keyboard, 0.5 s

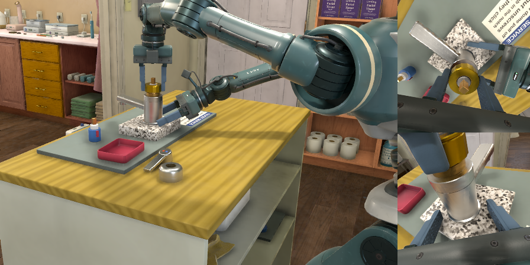R -108 386 1260, -88 43 -17, -19 0 98, 81. L -126 288 1255, 0 100 0, 100 0 6, 48. Base. Camera 442, 1 32 95, 100 -3 0

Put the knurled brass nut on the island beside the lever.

L> r36 x6
